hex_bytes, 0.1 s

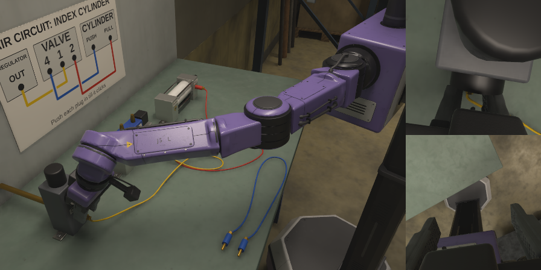R 396 300 1236, 0 100 0, 67 0 75, 94. L -267 601 542, -34 93 14, 39 0 92, 28. Base. Camera 1529, 0 58 81, 100 0 0

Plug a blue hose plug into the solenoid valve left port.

8008008008008008000007EF92D77F800800800B30800800800
